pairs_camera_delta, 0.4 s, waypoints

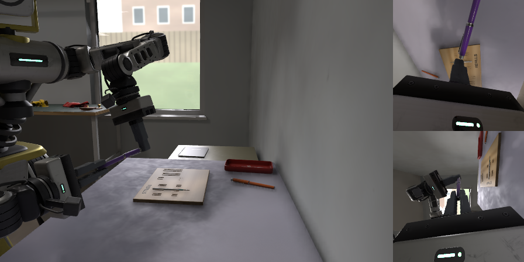R -210 79 629, 51 -26 82, 21 96 17, 8. L -135 39 750, 31 95 11, -81 20 56, 0. Base. Camera 334, 0 -98 -19

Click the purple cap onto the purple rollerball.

R: position x=+0 y=+0 z=+0 rotation rx=+0.4 ry=-0.1 rz=+0.7 grip=-8 | L: position x=-9 y=+4 z=-15 rotation rx=-0.7 ry=+0.2 rz=+0.5 grip=+1 | base forward=+0 left=+0 turn_left=+0.0
